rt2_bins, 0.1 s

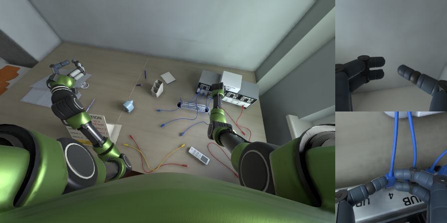R 678 -394 786, 39 11 -92, 24 95 22, 9, tips 0 -13 129, 12 13 130, -12 12 130. L 542 436 1276, 99 -9 13, 8 99 11, 20, tips 0 19 129, 12 -18 130, -12 -18 130. Base. Head 0 62. Camera 98 0 1620, 47 0 -88, 0 -100 0

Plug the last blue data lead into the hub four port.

0 129 128 128 128 128 128 255 128 128 128 128 128 128 128 128 128 128 128 128 128 128 128 215 128 128 128 128 128 128 128 128 128 128 128 128 128 128
